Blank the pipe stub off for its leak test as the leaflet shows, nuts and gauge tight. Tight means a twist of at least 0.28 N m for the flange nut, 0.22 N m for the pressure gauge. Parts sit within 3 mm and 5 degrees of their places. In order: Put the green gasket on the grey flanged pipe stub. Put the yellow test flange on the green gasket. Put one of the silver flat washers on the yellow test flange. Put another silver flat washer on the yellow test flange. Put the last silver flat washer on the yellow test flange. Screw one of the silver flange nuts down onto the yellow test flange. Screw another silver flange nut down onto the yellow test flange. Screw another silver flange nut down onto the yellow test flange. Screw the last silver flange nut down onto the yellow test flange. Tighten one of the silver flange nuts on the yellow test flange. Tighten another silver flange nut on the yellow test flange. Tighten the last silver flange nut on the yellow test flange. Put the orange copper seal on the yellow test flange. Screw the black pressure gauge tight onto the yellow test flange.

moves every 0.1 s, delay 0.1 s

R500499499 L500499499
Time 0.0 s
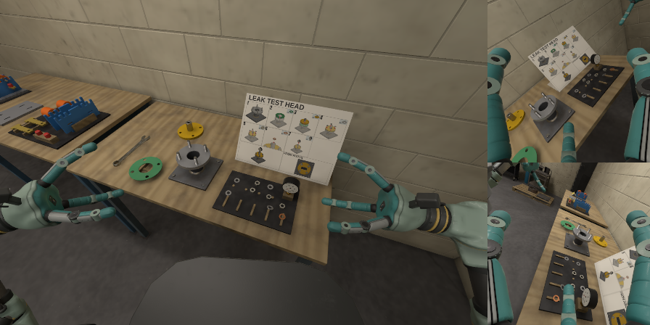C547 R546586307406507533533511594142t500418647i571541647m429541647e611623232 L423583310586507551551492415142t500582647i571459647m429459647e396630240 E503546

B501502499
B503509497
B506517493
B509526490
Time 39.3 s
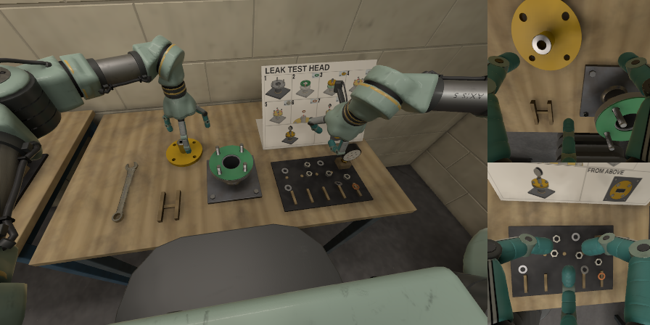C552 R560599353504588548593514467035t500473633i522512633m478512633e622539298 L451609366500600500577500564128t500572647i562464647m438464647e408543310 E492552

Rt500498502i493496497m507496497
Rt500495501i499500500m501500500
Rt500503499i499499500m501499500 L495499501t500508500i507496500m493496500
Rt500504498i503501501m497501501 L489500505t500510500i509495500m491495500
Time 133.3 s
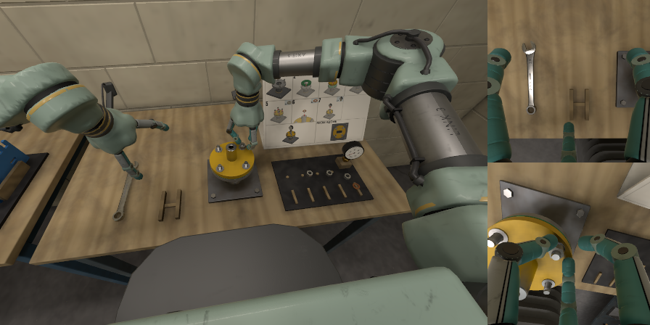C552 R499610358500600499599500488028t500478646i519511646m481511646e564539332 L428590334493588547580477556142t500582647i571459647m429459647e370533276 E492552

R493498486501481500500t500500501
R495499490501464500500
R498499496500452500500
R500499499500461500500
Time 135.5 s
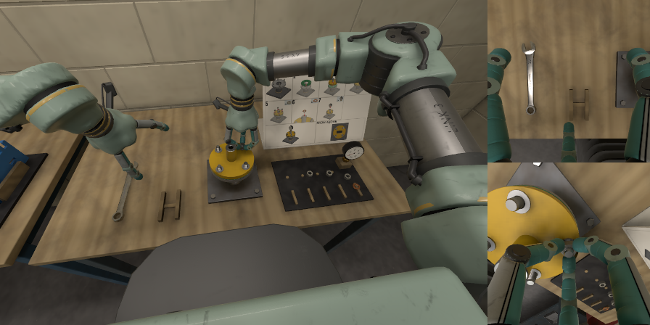C552 R496610354500600500591500541013t500486646i513507646m488508646e562536332 L428590334493588547580477556142t500582647i571459647m429459647e370533276 E492552

R502500498500514500500
R502500498500516500500t500521487i473487480m524484481
R501500498500516500500t500524485i470486477m527482478
R501499498500516500500t500526483i466485473m528480475
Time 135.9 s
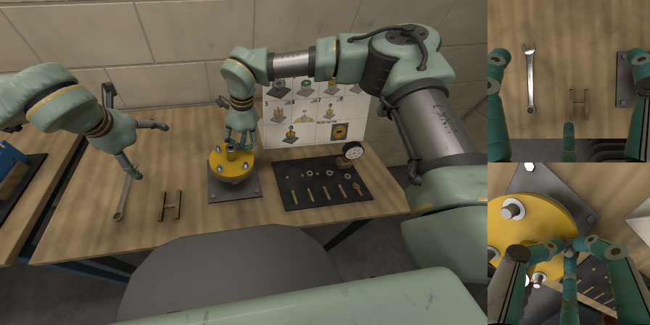C552 R496611354500600500597500525013t500486646i514506646m489509645e562537332 L428590334493588547580477556142t500582647i571459647m429459647e370533276 E492552

R502499498500514500500m528480476
R502499498500512500500m527479476
R502499498500510500500i466486474
R502499498500509500500
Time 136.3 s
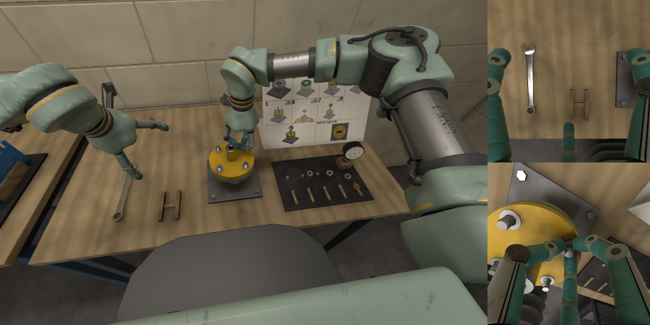C552 R496611354500600500600500508012t500486645i514506646m490509645e562538332 L428590334493588547580477556142t500582647i571459647m429459647e370533275 E492552

R502499498500508500500
R502499498500507500500
R502499498500507500500
R502499498500507500500i466487474m526478476
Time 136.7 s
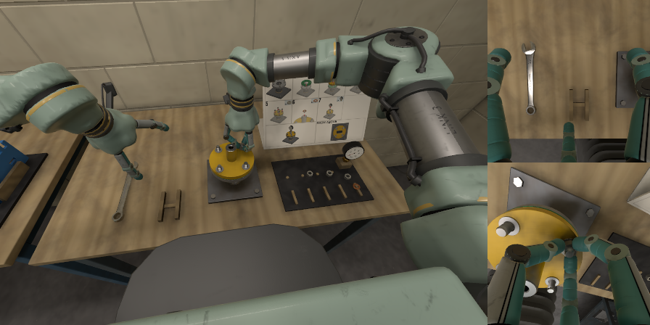C552 R496611354500600500600500500012t500486645i514506646m490509645e562538332 L428590334493588547580477556142t500582647i571459647m429459647e370533275 E492552

R501499498500506500500
R501499498499505500500t501526484i465487474
hold
R502499498500503500500
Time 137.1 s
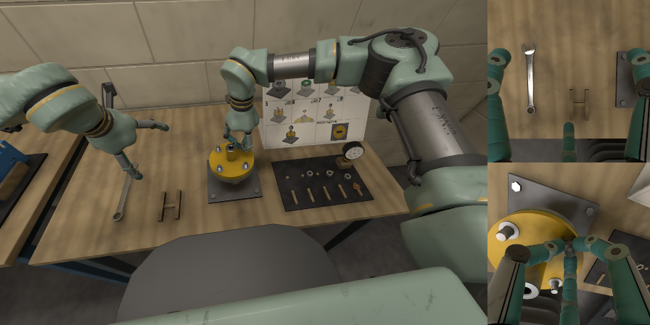C552 R496611354500600500600500492012t500486645i514506646m489509645e562538332 L428590334493588547580477556142t500582647i571459647m429459647e370533275 E492552

R502499498500503500500t501526483i465488474
hold
R502499498500502500500
R501499498500503500500t501526483i465489474m526477476
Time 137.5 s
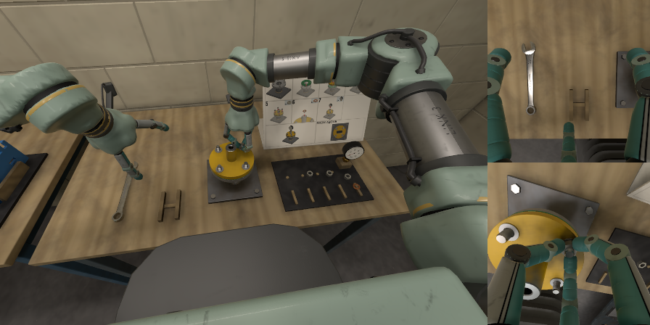C552 R496611354500600500599500489012t500486645i514506646m489509645e562538332 L428590334493588547580477556142t500582647i571459647m429459647e370533275 E492552

hold
R502499498500503500500
hold
R502499498500503500500
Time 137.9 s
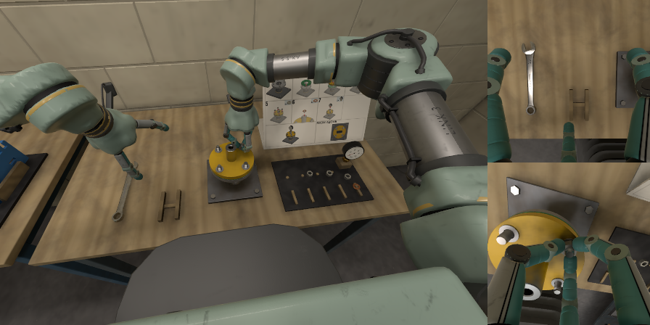C552 R496611354500600501599500487012t500486645i514506646m489509645e562538332 L428590334493588547580477556142t500582647i571459647m429459647e370533275 E492552

Rt501526484i464490474m525476477
R502499498499503500500t501526484
Rt501526484
R501499498500503500500t501526483
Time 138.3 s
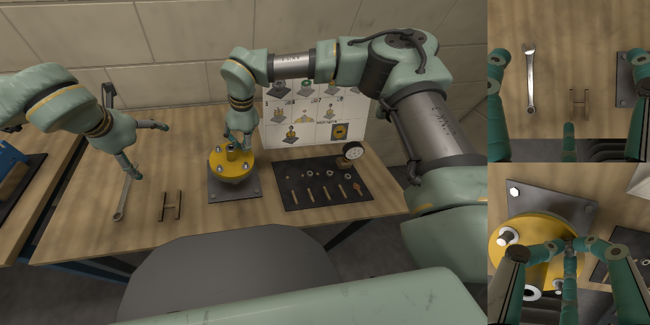C552 R496611354500600500599500484013t500486645i514506646m489509645e562538332 L428590334493588547580477556142t500582647i571459647m429459647e370533275 E492552

R501499498500503500500t501526483
Rt502526483i464491473
R502499498500503500500t502526483
Rt502526483m525475476
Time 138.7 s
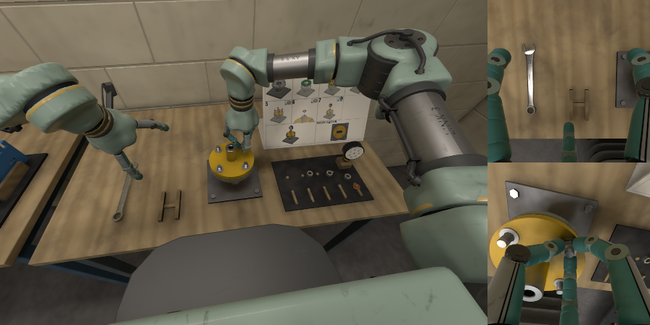C552 R496611354500600500598500482013t500486645i514506646m489509645e562539332 L428590334493588547580477556142t500582647i571459647m429459647e370533275 E492552

R502499498500503500500t502526483
Rt502526483
R502499498499503501500t502526483i463491473
R501499498500503501500t502526483
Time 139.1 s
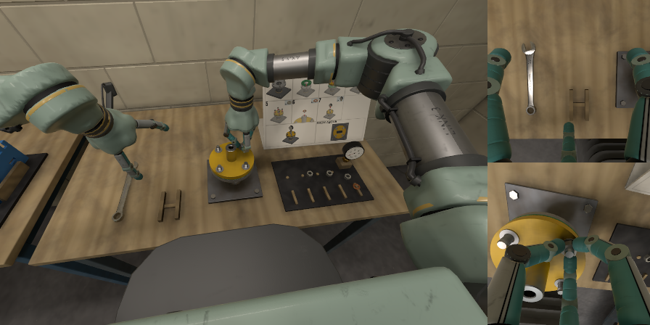C552 R496611354500600501598500479013t500486645i514506646m489509645e562539332 L428590334493588547580477556142t500582647i571459647m429459647e370533275 E492552

R501499498500503500500t502526483i463492473m524475476
R501499498500503500500t502526483
R501499498500503500500t502526483
R502499498500503500500t502526483
